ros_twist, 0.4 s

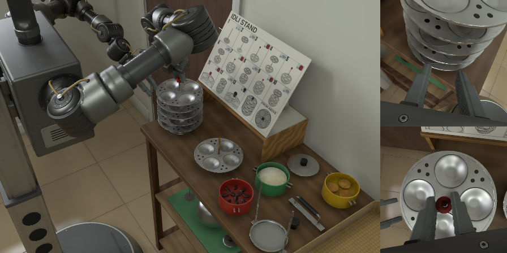R 520 -5 1091, 36 15 -92, 39 -92 0, 20. L 463 115 975, 32 -70 -64, -91 -42 0, 34. Base. Camera -102 -1129 1962, 39 65 -65, 86 -51 0

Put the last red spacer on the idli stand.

right_twist: {linear: {x: 0.000, y: 0.000, z: -0.087}, angular: {x: 0.00, y: 0.00, z: 0.00}}
right_gripper: {position: 0.000}
left_twist: {linear: {x: 0.000, y: 0.000, z: 0.000}, angular: {x: 0.00, y: 0.00, z: 0.00}}
left_gripper: {position: 0.034}
cmd_vel: {linear: {x: 0.000, y: 0.000}, angular: {z: 0.000}}
